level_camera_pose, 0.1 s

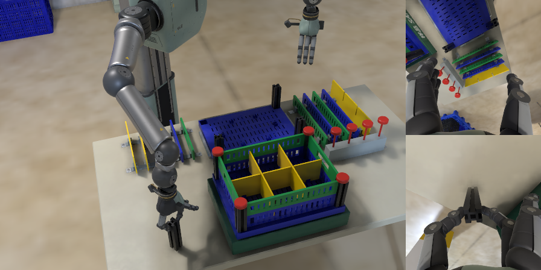R -169 1182 932, 1 100 0, 64 0 77, 24, tips 0 -23 144, 23 96 135, 0 19 146, -23 96 135. L 369 915 1571, 1 100 2, 26 -2 96, 126, tips 0 76 145, 23 -74 147, 0 -74 147, -23 -74 147. Base. Camera 1314, -4 65 76, 100 6 0
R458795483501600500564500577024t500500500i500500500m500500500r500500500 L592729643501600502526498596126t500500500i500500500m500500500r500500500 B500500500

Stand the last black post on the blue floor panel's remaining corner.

R458795483501600500564500577009t500513496i500495503m500482494r500495503 L592729643501600501526498596126
